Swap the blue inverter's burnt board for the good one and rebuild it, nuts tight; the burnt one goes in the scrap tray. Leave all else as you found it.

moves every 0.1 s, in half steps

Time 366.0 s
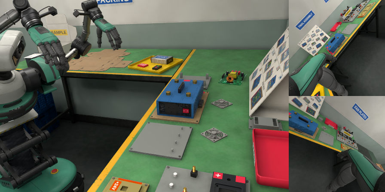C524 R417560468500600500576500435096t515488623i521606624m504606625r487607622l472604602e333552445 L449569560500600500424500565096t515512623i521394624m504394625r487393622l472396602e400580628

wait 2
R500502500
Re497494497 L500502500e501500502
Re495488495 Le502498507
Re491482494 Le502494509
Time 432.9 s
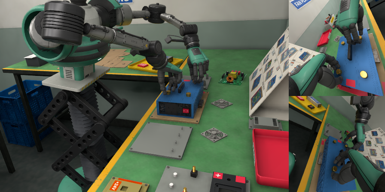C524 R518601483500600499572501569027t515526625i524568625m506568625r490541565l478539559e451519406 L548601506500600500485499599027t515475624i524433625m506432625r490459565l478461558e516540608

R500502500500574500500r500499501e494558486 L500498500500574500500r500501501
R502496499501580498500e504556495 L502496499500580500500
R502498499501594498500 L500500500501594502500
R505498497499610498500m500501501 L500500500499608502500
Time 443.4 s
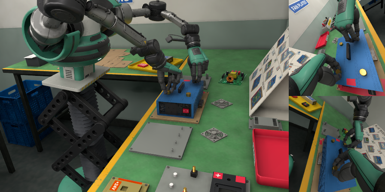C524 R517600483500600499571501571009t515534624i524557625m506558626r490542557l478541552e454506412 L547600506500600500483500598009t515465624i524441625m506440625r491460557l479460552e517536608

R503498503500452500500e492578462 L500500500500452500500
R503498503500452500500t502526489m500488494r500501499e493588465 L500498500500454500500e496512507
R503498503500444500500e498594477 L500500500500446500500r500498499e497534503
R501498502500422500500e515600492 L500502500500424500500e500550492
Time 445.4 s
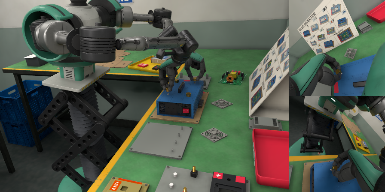C524 R518597483500600500449500586009t515535624i525558625m507559626r490543556l478542551e467535416 L548598506500600500400500510009t514464624i524441625m506440625r490457556l478459551e522545595

R476476437500530500500e439482448 L503478528500538500500
R468486411500532500500e417486438 L507482543500542500500
R463494401500532500500e407492439 L508484554500542500500
R462500396500532500500e405500447 L509490567499540502500
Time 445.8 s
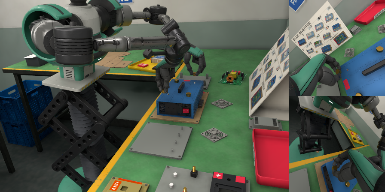C524 R512593467501600500469501595009t515535624i525558625m507559626r490543556l478542551e452532404 L549595514500600500407500536009t514464624i524441625m506440625r490457556l478459551e516542609

R460500396500532500500e401500454 L511496573499540502500
R462498396500534500500t505525490e400500462 L512496578500542500500
R462500396499534502500e406504472 L510500577500542500500
R464506397499532502500e414506481 L511504575502542501500
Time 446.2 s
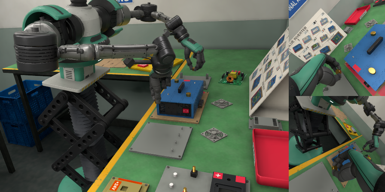C524 R505594446501600500492500600009t516535624i525558625m507559626r490543556l478542551e432533396 L551594528500600500421500561009t514464624i524441625m506440625r490457556l478459551e503539625

R464520405500532500500e418506488 L513510574502542501500t504477490m500515492
R476556435500532500500 L510520569499542502500
R488584468500532500500i497489495 L511526559500542500500
R496596491499532502500 L506550539500542500500
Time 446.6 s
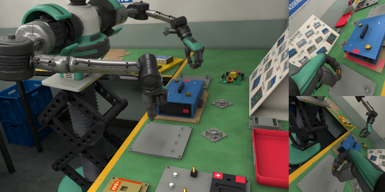C524 R500603432501600500514500599009t516535624i525558625m507559626r490543556l478542551e420535395 L553597542500600500442500581009t514465624i524441625m506440625r490457556l478459551e494537633

R501584498498532499500 L504566518502542501500
R502562501498528499500 L501570504502542501500
R500538500500522500500 L500562500500542500500
R500516500 L500552500500542500500
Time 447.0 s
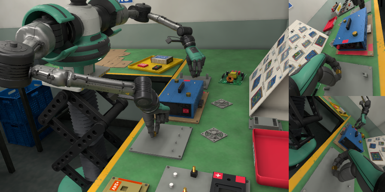C524 R500617432500600500534500594009t516535624i524558625m507559626r490543556l478542551e418539395 L554610544500600500467500594009t514465624i524441625m507440625r490457556l478459551e496540630

R499504502501504498500 L500542500500542500500
L500530500500536500500
L498522499500528500500
L498510499501516498500
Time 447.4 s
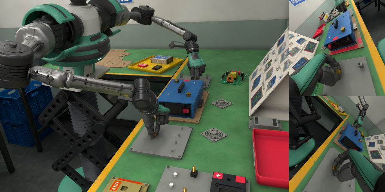C524 R500618432501600500535500594009t516535624i524558625m507559626r490543556l478542551e418539395 L554617544500600500491500600009t514465624i524441625m507440625r490457556l478459551e500543627

L498504499
L499500502500502500500
hold
hold
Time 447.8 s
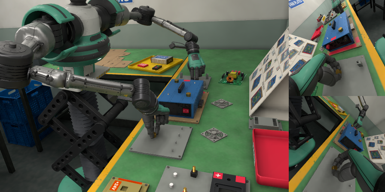C524 R500617432501600500535500594009t516535624i524558625m507559626r490543556l478542551e418539395 L553618544500600500495500600009t514465624i524441625m507440625r490457556l478459551e501544627

hold
Rt502513496i498494498m499493496 Lt502488496i499505498m499508496
Rt501500500i500499500m500499500 Lt500499500i500501500m500501500
Rt500499500i500501500m500501500 Lt500501500i500499500m500499500
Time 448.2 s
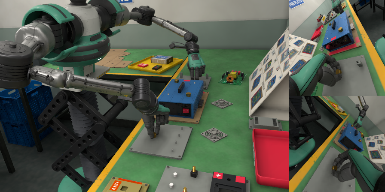C524 R500617432501600500535500594011t516533625i524559625m507560626r490543556l478542551e418539395 L553618544500600500495500600010t515466624i524441625m506440625r490457556l478459551e501544627

Rt500499500i500502500m500502500 Lt500501500i500498500m501498500
Rt500499500i500502500m500502500 Lt500501500i500497500m500498500
Rt500498500i500503500m500502500 Lt500502499i500497500m500497500
Rt499493499i500509500m500509499r500500503l501498502 Lt500509500i500491500m500491500r500500503l500501502
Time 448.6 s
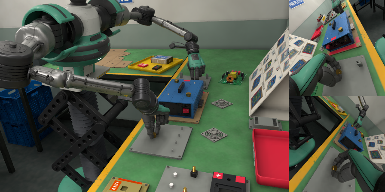C524 R500617432501600500535500594016t516531625i525561625m507562626r490543556l478542551e418539395 L553618544500600500495500600015t514468624i524438625m506437625r490457556l478459551e501543627

Rt499492499i500509500r500499504l500499503 Lt501509500m500490500r500501504l500502505
Rt499494500i499506501m500506500r500497505l501498506 Lt501506501m500492500r500503505
Ri499502500r500498505 Lm500495500r500502505
R500492500500506500500r500499505l500500503 L500494500500504500500r500500504l501500502
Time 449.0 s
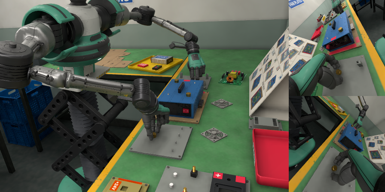C524 R500617432501600500535500594032t515523624i524570625m507571626r490540562l479539557e418539395 L553618544500600500495500600032t515476624i524430625m506427625r490460562l478461556e501543627

R500476500500514500500m499499500l500500502 L500484500500514500500i499500500m500501500r500499503
R500448500500522500500r500500502l500500502 L500470500500524500500m500503500r500500502l500500502
R498420499500530500500 L500456500500532500500m500504501l500500502
R504404507500534500500r500500501 L501444498500536500500m500502501r500501501
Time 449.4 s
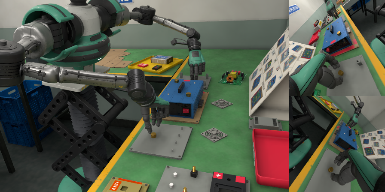C524 R500608432501600500548500588032t515523624i524570625m506570626r490540565l478539559e412537395 L553613544500600500509500600032t515477625i524430625m506429625r490460565l478461558e502543626

R517404521500536500500 L499436496500538500500m500501500r500500501
R537428545500536500500e513478497 L496432493502538501500
R558462568500538500500e551482497 L492430490501538502500e519484482
R573488582499538502500e579484499 L484442477499538502500e523484477
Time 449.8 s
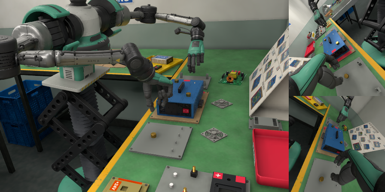C524 R507594440501600499568500573032t515523624i524570625m506570626r490540566l478539559e413533394 L552599543500600500535500594031t515477625i523430625m506430625r490460566l478461559e505541623

R577498589500538500500e594486505 L471460461500538500500
R577502589501538498500e601484511 L458484447502538501500
R575502589501536498500e608484521 L452492441501538502500
R577502589500536500500 L450496439499538502500
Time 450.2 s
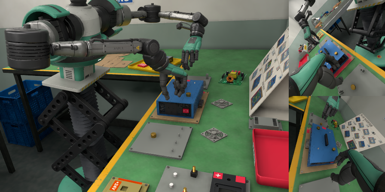C524 R522594457500600499585500553032t515523624i524570625m506570626r490540566l478539559e433530397 L545594534500600500559500581031t515477625i523430625m506430625r490460566l478461559e511541616

R577498589501538498500 L451496437500538500500
R567510580501538498500 L450502439500538500500e530502450
R553524564501538498500 L450500439500536500500e529502448
R535536541501538498500 L455504444499536502500e527504447
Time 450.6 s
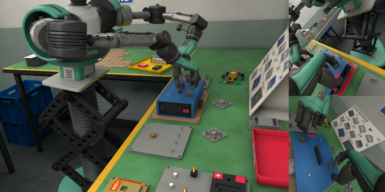C524 R535595473500600499595500530032t515523624i524570625m506570626r490540566l478539559e454529406 L535594522500600500578499563031t515477625i523430625m506430625r490460566l478461559e517541607

R516540519501538498500 L463514453499538502500
R503532503500544500500 L474522466500538500500
R500516500500552500500 L482526476500538500500
R499504502500570500500e539508531 L489526489500534500500
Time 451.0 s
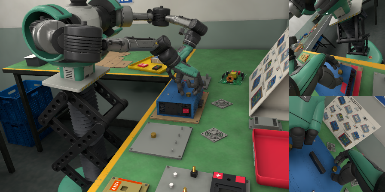C524 R537601476500600500600500500032t515523624i524570625m506570626r490540566l478539559e460533410 L529598514500600500592500540031t515477625i523430625m506430625r490460566l478461559e521544596

R499500502500588500500 L495526496500528500500
R500498500499592498500 L498520499500520500500
R500500500498578499500e548510551
R500500500498554499500
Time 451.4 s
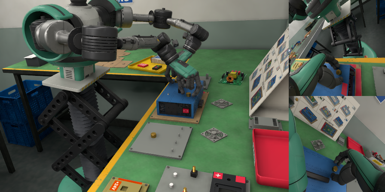C524 R537601476501600500584499445032t515523624i524570625m506570626r490540566l478539559e470535419 L529601513500600500597500526031t516476625i523430625m506430625r490460566l478461559e522546592

L500500500
hold
R498500499
hold
Rt500503500i500499501m500497500 Lt499496500i500501501m500503500
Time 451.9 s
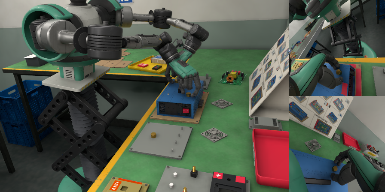C524 R537601476501600499577499436032t515523624i524570625m506570626r490540566l478539559e472535421 L529601513500600500597500526031t515476625i523430625m506430625r490460566l478461559e522545592

Rt500505500i500496501m500494500 Lt499494500i500503501m500505500
R498500499t500505500i500495500 L502500501t500494500i500504500m500505500
R498500499500498500500t500505500i500493500m500494500 L501500502500496500500t500494500i500506500m500505500
R498500499500494500500t500505500i500494500m500494500 L501500502500492500500t500495500i500506500m500505500
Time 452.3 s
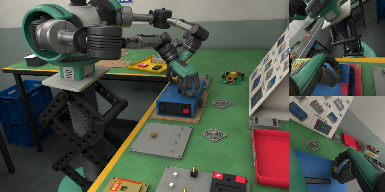C524 R537601476501600499577499437020t515529624i524565626m506563626r490540566l478539559e472535421 L529601513500600500596500527020t515470625i524434626m506436625r490460566l478461559e522545592

R500500500500480500500t500504500i500494500m500494500 L500500500500480500500t500495500i500505500m500505500
R500500500500462500500t500504500i500493500m500497500 L500500500500464500500t500494500i500506500m500505500
R500500500501436502500i500494500m500500499e462488458 L499500502500436500500t500499500m500501500e480494557
R500500500501414502500t500502499i500498499m500498499 L499502502499412498500t502490497i499505498m499505498r500500499
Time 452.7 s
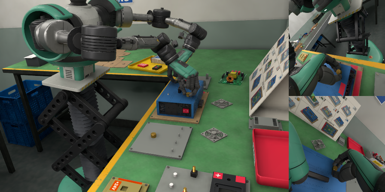C524 R537602476500600499591500458012t515532625i524558627m506560626r490540566l478539559e467534416 L529601513500600501587500550013t514467625i524439626m507439626r490460566l478461559e520545598

R500500500500400500500t500510497i499494497m500492497r500500499l500500499e441486449 L499502502499400498500t503480492i498508496m499509495r500500497l500500497
R498500499500400500500t502520493i498491496m500488495r500500497l501500497 L499500502498402499500t504473488i498511495m499513493l501500497
R498498499502414501500t503526490i497488495m500486494 L500500500498416499500t504475489i498512495m500512494r500500497
R500498500502434501500r500500497l501501497 L498498499498434499500t503476490i498514495r500500497l501499498
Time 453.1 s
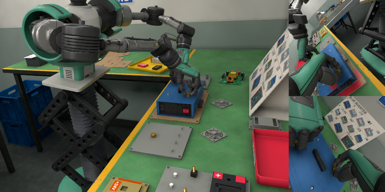C524 R537602476500600499597500522009t515534624i524557625m506559626r490540563l479539557e458532408 L529601514500600501538499592009t515464624i524439625m506441625r490460563l479461556e513543613

R500498500502462499500r500500497 L498498499498462499500l501499498
Rr500500497l500500498 Li497513496r500500497l500500498
Rr500500497l500500498 Lm499511495l500500498
Lr500499497l500500498
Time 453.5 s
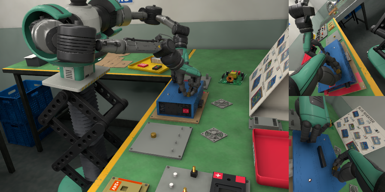C524 R537602475501600500592500538009t515533624i523557625m507558626r491540560l479540554e456532407 L529601514500600500522500597009t515465624i524440625m507441625r490460560l479460554e511543616

Rr500501497l500501498
Lt504475490r499499498l500499498
R499498502
R499496502m498487493r499501499l500501498
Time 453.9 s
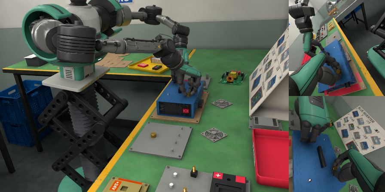C524 R537602475501600500592499538009t515533624i523557625m507558626r491541557l479541552e456532407 L529601514500600500523500597009t515465624i524440625m507441625r490459557l478459552e511543616

Lr500499499l500499499
hold
Rr500501499
hold
hold
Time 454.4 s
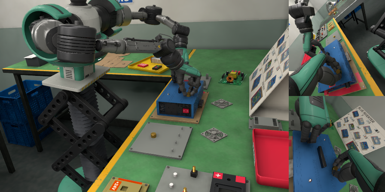C524 R537601476500600500592500538009t515534624i523557625m505558625r490542556l478542551e456532407 L529601514500600500523500597009t515465624i524440625m507441625r490458556l478458551e511543616

R500496500499478502500e500488500 L498500499500476500500e495488509
R500496500499454502500t502522491i499490496m500489494r500501500 L498500499500454500500
R500496500500436500500t502520492i499491497m501490495 L498500499500436500500
R500496500501428498500t502522491i498490496m500489494 L498500499501428498500
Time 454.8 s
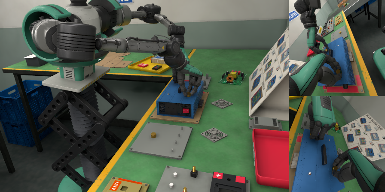C524 R537601475500600500580501560009t516534624i524557625m505558625r490543556l478542551e456531407 L529601514500600500497500600009t515465624i524440625m507441625r490458556l478458551e509541618

R499496502500422500500t502525490i497489496m500488494e511546507 L498500499501422498500
R499496502500414500500 L498500499501416498500
R499498502500408500500 L498500499500408500500
R499498502500402500500 L498500499500402500500
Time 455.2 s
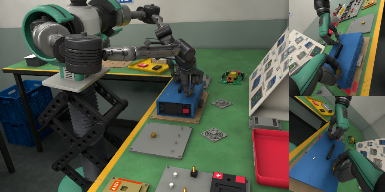C524 R537601475500600499534500594009t516534624i524557625m506558625r490543556l478542551e460540410 L528602514500600501443499582009t515465624i524440625m507441625r490458556l478458551e509542619

R499496502500398500500 L499500498499398498500
R499496502499396502500e569512573 L499502498501396498500
R499498504499394502500 L499500498501396498500
R499498504498394501500e570490592 L501500498501396498500
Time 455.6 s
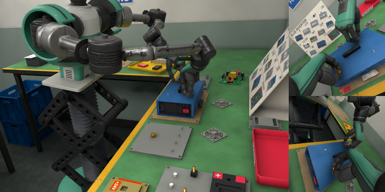C524 R537601475501600500465500594009t516534624i524557625m506558625r490543556l478542551e472544423 L528602514499600500403500525009t515465624i524440625m507441625r490458556l478458551e516548606

R499498504498396501500 L501500498501396498500e535534394
R499496504498396501500 L501500498502396501500e533504393
R499496504498400501500 L501500498502400501500e532466399
R499496504498414501500 L501500498502414499500e527442416
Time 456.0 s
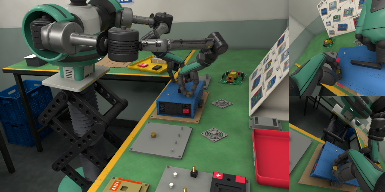C524 R537601476501600501413500549009t517533624i524557626m506557625r490543556l478542551e483542441 L528602513500600499410499456009t514465624i524440625m506441625r490458556l478458551e523549586

R499496504498434501500 L500500500501436498500e517444436
R499496504498464501500 L502500501500464500500
R497496503498486499500
hold
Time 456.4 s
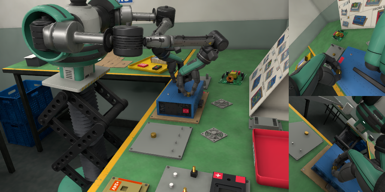C524 R537602476500600501402500521009t517533624i524557626m506557625r490543556l478542551e485541448 L528602513500600500427500432009t514465624i524440625m506441625r490458556l478458551e525542578

hold
Rt500524490m500490495 Lt505476490m499510496r500499500
R499496504t499512496i499494498m500495498 Lt502488496i499506498m500505498e501490496
Rt500499500i500501500m499500500 L500500500t499500500i500499500m501500500r500501500
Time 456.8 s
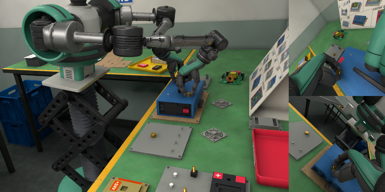C524 R537601476501600501402500521010t517533624i524558626m507557625r490543556l478542551e485541448 L528602513500600500427500432010t514465624i524440625m506441625r490457556l478458551e526541578

R499496504498502501500m499501500 L500500500502502501500t500501500m500499500r500501500
R499498502498506501500t500499500i500502500m500502500 L500500500502506501500t500501500i500498500m500498500
R499498502498518499500t499499500m500503500 L500500500500520500500t500502500i500498500m500498500e500486508
R498500499498538499500t499498500i499503500m500504500 L500500500500538500500t500503500i500497500m500497500
